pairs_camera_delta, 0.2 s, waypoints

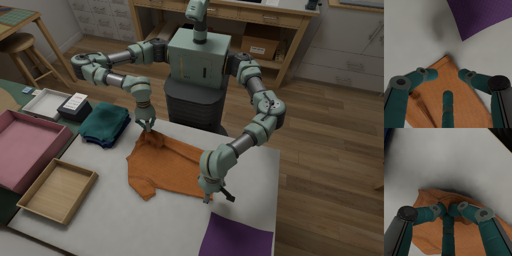R -216 1 966, -4 69 72, 98 17 -11, 0, tips 0 -10 143, 6 4 142, -4 3 141. L 67 246 782, 0 59 81, -29 77 -56, 37, tips 0 27 147, 23 -13 147, -23 -13 147. Base. Camera 863, 0 -59 -81

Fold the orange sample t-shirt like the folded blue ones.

R: position x=-2 y=+51 z=-10 rotation rx=+5.1 ry=+1.2 rz=-0.9 grip=+21 thumb thumb_x=+0 thumb_y=+22 thumb_z=-14 index index_x=-25 index_y=-16 index_z=-22 middle middle_x=+23 middle_y=-14 middle_z=-20 | L: position x=+0 y=+0 z=+0 rotation rx=+0.1 ry=+0.0 rz=-0.1 grip=+1 thumb thumb_x=+0 thumb_y=-1 thumb_z=+0 index index_x=-1 index_y=+0 index_z=+0 middle middle_x=+0 middle_y=+0 middle_z=+0 | base forward=+0 left=+0 turn_left=+0.0
